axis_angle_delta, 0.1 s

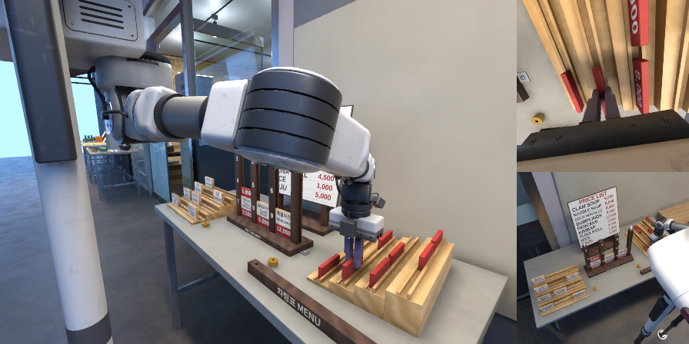R 633 -242 69, 1 -1 -100, 12 -99 1, 9. Base. Camera 131 -537 391, 59 79 -18, 80 -60 -1

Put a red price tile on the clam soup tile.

position: -0.1 0.4 4.8; rotation: 0.00 0.00 1.00 0.5; gripper: 0.0
base: 0.0 0.0 0.0
